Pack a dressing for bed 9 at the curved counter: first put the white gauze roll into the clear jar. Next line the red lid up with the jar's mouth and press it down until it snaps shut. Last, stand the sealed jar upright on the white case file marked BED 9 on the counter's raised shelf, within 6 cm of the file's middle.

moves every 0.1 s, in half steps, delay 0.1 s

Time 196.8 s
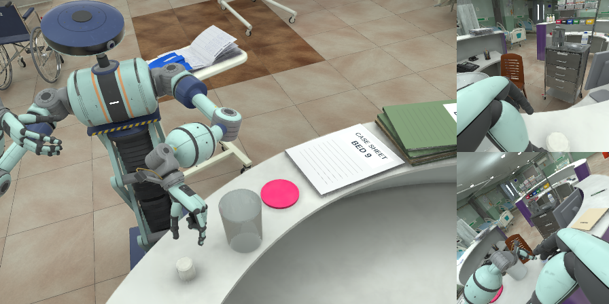C541 R365644457586541530531504405096t515488623i521606624m504606625r487607622e280698476 L447700402486585449409509540039t515490625i515416626m506456574r490459566e472686507

L484558471
L483560470t500499500i500501500
L484552474t500496500i500504500
L489540480
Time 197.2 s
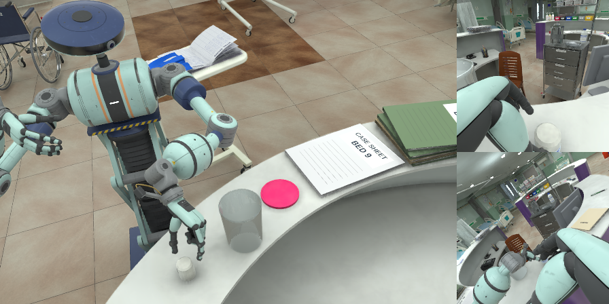C541 R365644457586541530531504405096t515488623i521606624m504606625r487607622e280698476 L445710396486585449409509540039t515490625i515416626m506456574r490459566e467690505

L494522492t500496500i500504500
Lt500497500i500505500
L499498506t500497500i500505500
Lt500497500i500505500
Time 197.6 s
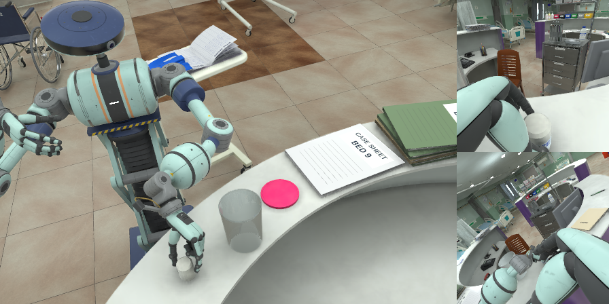C541 R365644457586541530531504405096t515488623i521606624m504606625r487607622e280698476 L443716393486585449409510540032t515486625i515421626m506456574r490459566e464693504

R500498503 Lt500496500i500506500
Lt500495500i500506500
Lt500495500i500506500
Lt500495500i500506500
